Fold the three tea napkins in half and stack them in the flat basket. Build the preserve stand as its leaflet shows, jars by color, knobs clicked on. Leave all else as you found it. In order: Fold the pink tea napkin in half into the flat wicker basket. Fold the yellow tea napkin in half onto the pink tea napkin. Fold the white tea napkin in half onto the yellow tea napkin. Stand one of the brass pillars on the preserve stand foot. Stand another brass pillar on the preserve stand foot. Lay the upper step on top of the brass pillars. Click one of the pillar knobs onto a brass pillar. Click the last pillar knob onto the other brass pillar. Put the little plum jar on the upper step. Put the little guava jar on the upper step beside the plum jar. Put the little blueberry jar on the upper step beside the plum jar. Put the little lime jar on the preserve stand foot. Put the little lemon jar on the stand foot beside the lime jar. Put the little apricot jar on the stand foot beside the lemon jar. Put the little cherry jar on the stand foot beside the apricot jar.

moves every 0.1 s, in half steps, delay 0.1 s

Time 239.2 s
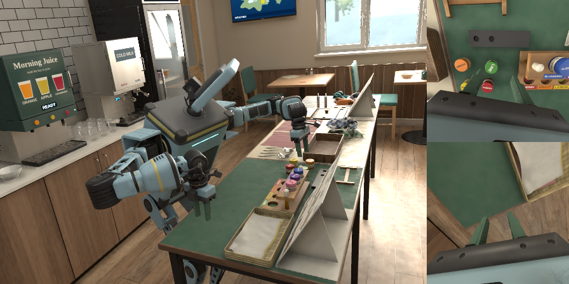C519 R472658515500600500574500432041e398612497 L594659632511599494440501420059e576614711

L505566522498476498500
L504556516496482501500
L503538510496486501500
L501518504
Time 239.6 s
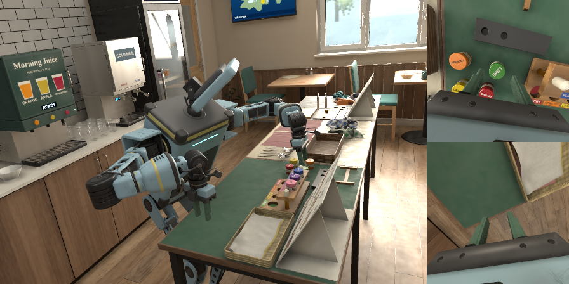C519 R472658515500600500574500432041e398612497 L595671636512599493452500412059e574616715

hold
L500500500
hold
L500502500
L500516500
L498532498
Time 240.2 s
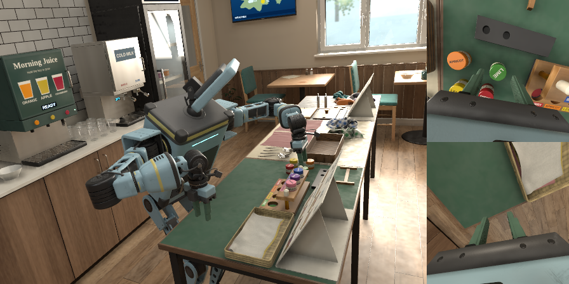C519 R472658515500600500574500432041e398612497 L595672636512599493453500412059e573616715

L498540498
L498538500500500500497e503500494
L498532500500500500497
L498522498
